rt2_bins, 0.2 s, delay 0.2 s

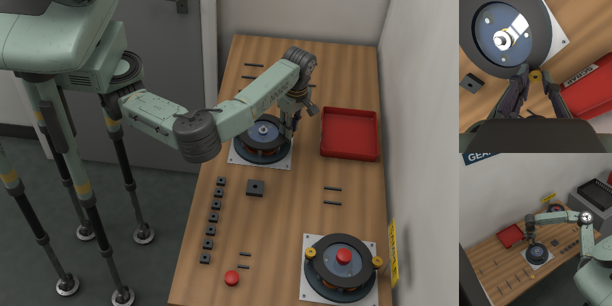R 695 69 83, 0 0 -100, 67 74 0, 24. Base. Camera 666 -957 1140, -10 65 -76, 99 15 0

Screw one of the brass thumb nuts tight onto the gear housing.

0 128 128 128 128 128 45 223 128 128 128
